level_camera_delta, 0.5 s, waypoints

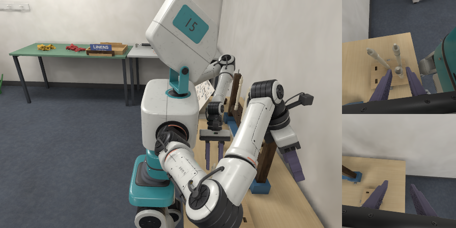R 366 441 488, 50 87 -5, -9 0 -100, 65. L 208 684 746, 0 87 -50, -100 0 1, 41. Base. Camera 958, 1 49 87, 100 -3 0

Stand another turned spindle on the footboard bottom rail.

R500500500 L500534481500500500500 B500500500
